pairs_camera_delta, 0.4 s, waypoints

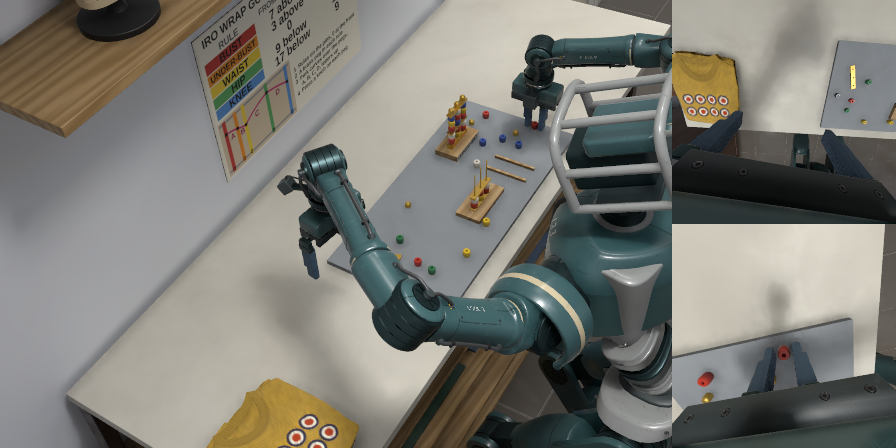R 480 -244 2189, 10 68 72, 82 35 -44, 24. L 1 49 1624, 10 69 72, 68 -58 46, 110. Base. Camera 2289, -10 -69 -72

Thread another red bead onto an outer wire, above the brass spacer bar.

R: position x=+0 y=+0 z=+0 grip=-23 | base forward=+0 left=+0 turn_left=+0.0
